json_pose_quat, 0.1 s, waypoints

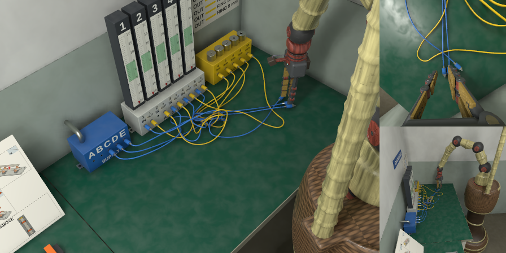R 572 -89 69, 1 3 -100, 97 -24 0, 30. Base. Camera -396 584 1186, 64 -20 -74, -36 -93 -6
{"arm": {"position": [0.572, -0.089, 0.069], "rotation": [0.008, -0.786, -0.618, -0.012], "gripper": 0.030}, "base": [0.000, 0.000, 0.000]}

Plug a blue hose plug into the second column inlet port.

{"arm": {"position": [0.573, -0.063, 0.043], "rotation": [0.033, -0.785, -0.616, -0.044], "gripper": 0.022}, "base": [0.000, -0.001, 0.001]}
